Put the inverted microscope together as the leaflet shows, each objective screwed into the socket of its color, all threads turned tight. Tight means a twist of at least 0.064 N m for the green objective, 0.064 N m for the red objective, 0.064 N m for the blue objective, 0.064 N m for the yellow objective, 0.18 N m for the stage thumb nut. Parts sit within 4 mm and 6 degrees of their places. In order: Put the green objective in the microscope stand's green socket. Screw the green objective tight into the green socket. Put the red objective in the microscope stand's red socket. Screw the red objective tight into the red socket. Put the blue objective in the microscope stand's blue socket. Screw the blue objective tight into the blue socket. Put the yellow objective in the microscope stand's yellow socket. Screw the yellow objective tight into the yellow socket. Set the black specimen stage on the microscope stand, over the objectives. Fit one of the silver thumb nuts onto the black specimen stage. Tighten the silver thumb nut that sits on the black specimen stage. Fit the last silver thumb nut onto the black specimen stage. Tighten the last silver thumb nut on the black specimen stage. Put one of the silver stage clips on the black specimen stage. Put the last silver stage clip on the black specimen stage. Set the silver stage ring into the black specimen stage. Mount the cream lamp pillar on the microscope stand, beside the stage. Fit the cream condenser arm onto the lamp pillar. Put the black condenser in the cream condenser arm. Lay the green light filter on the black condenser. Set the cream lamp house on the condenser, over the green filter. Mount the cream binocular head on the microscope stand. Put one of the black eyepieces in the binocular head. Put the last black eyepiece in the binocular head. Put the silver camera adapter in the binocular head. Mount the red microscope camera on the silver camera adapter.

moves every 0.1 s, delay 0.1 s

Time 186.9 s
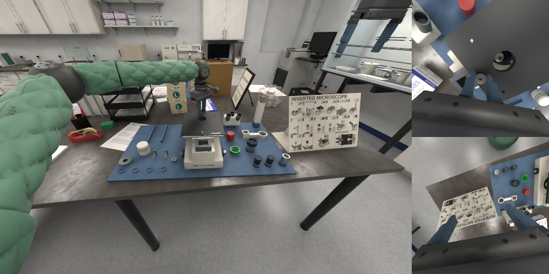C537 R627513384500600500400500498110e661474261 L494590426500600500424500434023e390529352 E499536

L499498499500556500500e507511505
L499498498500557500500
L499498498500555500500e506510504
L498498498500557500500
L498498498500557500500e506510504
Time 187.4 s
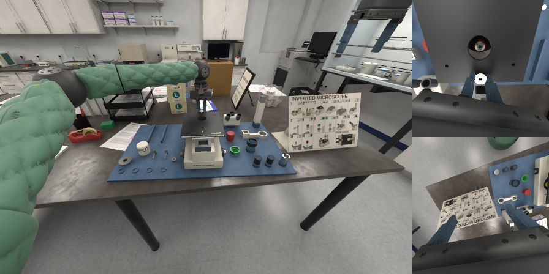C537 R626513384500600500400500498110e661474261 L494590426500600501409500541023e389533353 E499536

L498498498500557500500
L498498499500556500500e508510505
L498498499500556500500
L498498499500557501500e507510504
L497498499500555501500e508506504
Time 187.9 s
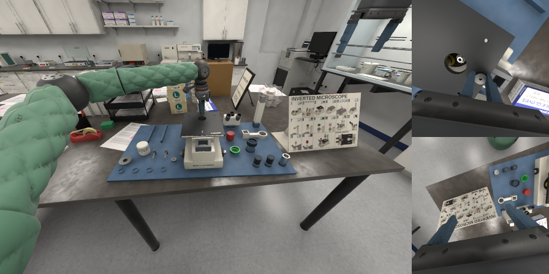C537 R626513384500600500400500498110e661474261 L494590426500600500480500598023e388536354 E499536

L497498499500557501500
L497498499500557501500e506508503
L497497499500556500500
L497497500500557500500e508506504
L498497500500557500500
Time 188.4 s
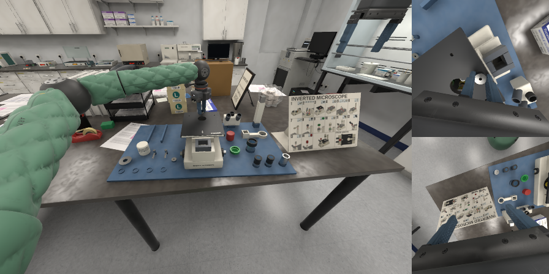C537 R626513384500600500400500498110e661474262 L494590426500600500574500567023e388539354 E499536

L498497500501557500500e508506504
L498497500501556500500
L498497500501556500500e508505504
L498497500501556500500
L498497500501544500500
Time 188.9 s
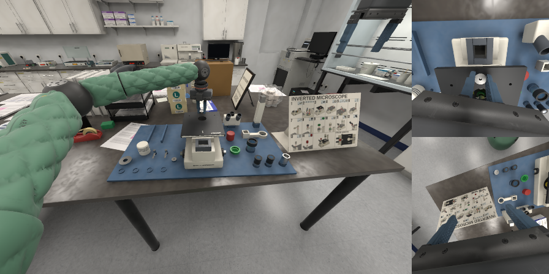C537 R626513384500600500400500498110e661474262 L494590426500600500592500460023e389542354 E499536

L498497500501522500500
L499497500501506500500
hold
hold
L499497500501499500512
hold
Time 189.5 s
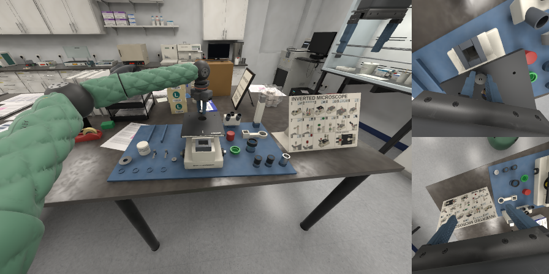C537 R627513384500600500400500498110e661474262 L494590426500600500581500442023e389543355 E499536

hold
hold
L499499498500487500500e506500502
L499499498500465500500
L499498499500450500500e506500502
